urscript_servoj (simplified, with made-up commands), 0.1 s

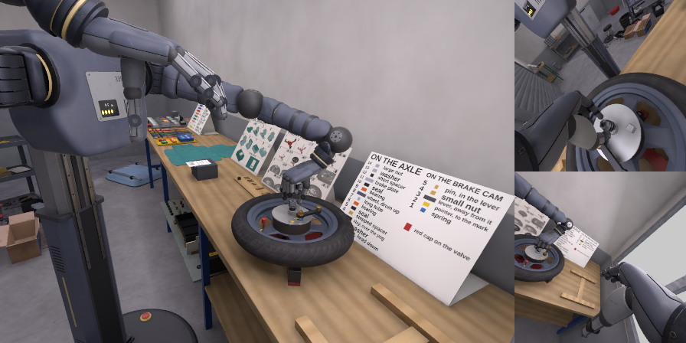R joints 86 79 -62 126 91 -59 15, 470 -241 459, 21 15 -97, 79 55 26, 96, tips 15 -11 124, 21 103 125, 4 105 126, -13 105 122, -28 103 103. L joints 75 17 -90 36 111 -106 -137, 561 187 162, -4 -2 -100, 92 38 -4, 13, tips 16 -27 125, 15 -67 125, 6 -43 70, -10 -40 62, -22 -39 57. Torso joints 807. Base. Camera 694 -568 523, -29 89 -34, 95 32 2
right: servoj([1.5056, 1.3837, -1.0878, 2.1997, 1.5912, -1.0338, 0.2682])
right: rq_move(0)
right: set_thumb([0.015, -0.011, 0.124])
right: set_index([0.021, 0.103, 0.125])
right: set_middle([0.004, 0.105, 0.126])
right: set_ring([-0.013, 0.105, 0.122])
right: set_little([-0.028, 0.103, 0.103])
left: servoj([1.3169, 0.2937, -1.5660, 0.6340, 1.9455, -1.8497, -2.3919])
left: rq_move(222)
left: set_thumb([0.016, -0.027, 0.125])
left: set_index([0.015, -0.067, 0.125])
left: set_middle([0.006, -0.043, 0.070])
left: set_ring([-0.010, -0.040, 0.062])
left: set_little([-0.022, -0.039, 0.057])
set_torso([0.807])
set_base([0.000, 0.000, 0.0000])

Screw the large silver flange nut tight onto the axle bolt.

right: servoj([1.5097, 1.3792, -1.0860, 2.2031, 1.5878, -1.0397, 0.2764])
right: set_thumb([0.015, -0.011, 0.123])
right: set_index([0.021, 0.105, 0.125])
right: set_ring([-0.013, 0.106, 0.122])
right: set_little([-0.027, 0.103, 0.103])
left: servoj([1.2921, 0.4543, -1.5207, 0.8300, 2.0529, -1.6507, -2.0330])
left: rq_move(221)
left: set_thumb([0.015, -0.027, 0.125])
left: set_index([0.015, -0.066, 0.125])
left: set_middle([0.006, -0.043, 0.073])
left: set_ring([-0.010, -0.040, 0.064])
left: set_little([-0.021, -0.039, 0.059])
set_base([0.000, 0.000, 0.0003])
